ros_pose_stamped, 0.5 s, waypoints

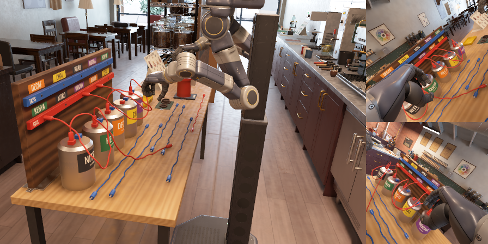R 285 -272 397, 37 31 -88, 78 40 48, 26, tips 15 27 124, 21 67 125, 4 67 125, -13 68 122, -28 70 109. L 292 233 366, 22 -28 -93, -82 46 -33, 24, tips 15 -28 124, 21 -66 125, 4 -67 125, -12 -66 122, -28 -68 110. Base. Camera 14 1386 734, 13 -92 -37, -99 -16 4
right_pose: {position: {x: 0.2845, y: -0.2723, z: 0.3972}, orientation: {x: 0.494, y: 0.833, z: 0.235, w: 0.086}}
right_gripper: {position: 0.0257}
right_thumb: {thumb_x: 0.0148, thumb_y: 0.0266, thumb_z: 0.1240}
right_index: {index_x: 0.0212, index_y: 0.0671, index_z: 0.1253}
right_middle: {middle_x: 0.0039, middle_y: 0.0674, middle_z: 0.1251}
right_ring: {ring_x: -0.0129, ring_y: 0.0679, ring_z: 0.1218}
right_little: {little_x: -0.0277, little_y: 0.0700, little_z: 0.1094}
left_pose: {position: {x: 0.2920, y: 0.2328, z: 0.3656}, orientation: {x: -0.489, y: 0.853, z: -0.178, w: 0.028}}
left_gripper: {position: 0.0238}
left_thumb: {thumb_x: 0.0152, thumb_y: -0.0277, thumb_z: 0.1241}
left_index: {index_x: 0.0210, index_y: -0.0659, index_z: 0.1255}
left_middle: {middle_x: 0.0039, middle_y: -0.0671, middle_z: 0.1252}
left_ring: {ring_x: -0.0124, ring_y: -0.0663, ring_z: 0.1215}
left_little: {little_x: -0.0277, little_y: -0.0680, little_z: 0.1096}
base: {forward: 0.0000, left: 0.0000, turn_left: 0.000}

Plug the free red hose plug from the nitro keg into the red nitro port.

right_pose: {position: {x: 0.2847, y: -0.2715, z: 0.3974}, orientation: {x: 0.494, y: 0.833, z: 0.234, w: 0.086}}
right_gripper: {position: 0.0258}
right_thumb: {thumb_x: 0.0146, thumb_y: 0.0266, thumb_z: 0.1240}
right_index: {index_x: 0.0213, index_y: 0.0678, index_z: 0.1251}
right_middle: {middle_x: 0.0038, middle_y: 0.0674, middle_z: 0.1250}
right_ring: {ring_x: -0.0127, ring_y: 0.0684, ring_z: 0.1217}
right_little: {little_x: -0.0277, little_y: 0.0701, little_z: 0.1094}
left_pose: {position: {x: 0.3042, y: 0.0903, z: 0.2319}, orientation: {x: -0.503, y: 0.858, z: -0.027, w: -0.099}}
left_gripper: {position: 0.0216}
left_thumb: {thumb_x: 0.0146, thumb_y: -0.0281, thumb_z: 0.1238}
left_index: {index_x: 0.0210, index_y: -0.0650, index_z: 0.1252}
left_middle: {middle_x: 0.0039, middle_y: -0.0650, middle_z: 0.1260}
left_ring: {ring_x: -0.0124, ring_y: -0.0658, ring_z: 0.1215}
left_little: {little_x: -0.0276, little_y: -0.0674, little_z: 0.1096}
base: {forward: 0.0000, left: -0.0001, turn_left: 0.000}
